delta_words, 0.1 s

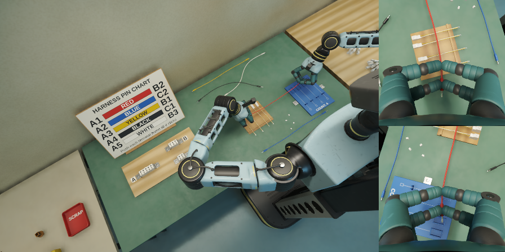R 428 963 609, -37 85 -37, -72 -1 69, 0, tips 19 -6 109, 19 7 109, -19 7 109, -19 -7 109. L 164 962 449, 51 85 15, 28 1 -96, 0, tips 19 6 109, 19 -7 109, -19 -7 109, -19 7 109. Base. Camera 1056, -11 92 39, 99 12 0

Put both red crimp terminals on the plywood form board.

R left 27 up 8 near 48 tipnear 1 ccw 1t500501500i500499499m500498498r500502498 L left 27 up 7 near 47 tipnear 1 cw 1t500499500i500501499m500502499r500498499 B500500500
